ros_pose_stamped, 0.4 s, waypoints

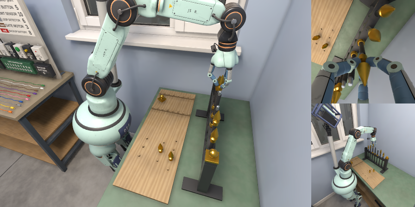R 541 70 369, 7 0 -100, 100 2 7, 12, tips 0 -13 146, 13 7 146, -12 7 147. Base. Camera 488 -555 787, -27 70 -67, 95 32 -5
pose: {position: {x: 0.5405, y: 0.0703, z: 0.3692}, orientation: {x: 0.701, y: 0.713, z: 0.023, w: 0.026}}
gripper: {position: 0.0117}
thumb: {thumb_x: 0.0000, thumb_y: -0.0133, thumb_z: 0.1459}
index: {index_x: 0.0127, index_y: 0.0072, index_z: 0.1462}
middle: {middle_x: -0.0117, middle_y: 0.0069, middle_z: 0.1466}
base: {forward: 0.0000, left: 0.0000, turn_left: 0.000}

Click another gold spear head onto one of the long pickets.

pose: {position: {x: 0.5403, y: 0.0698, z: 0.3589}, orientation: {x: 0.701, y: 0.713, z: 0.023, w: 0.026}}
gripper: {position: 0.0003}
thumb: {thumb_x: 0.0000, thumb_y: -0.0023, thumb_z: 0.1409}
index: {index_x: -0.0044, index_y: -0.0008, index_z: 0.1362}
middle: {middle_x: 0.0053, middle_y: -0.0031, middle_z: 0.1366}
base: {forward: -0.0001, left: -0.0002, turn_left: 0.000}
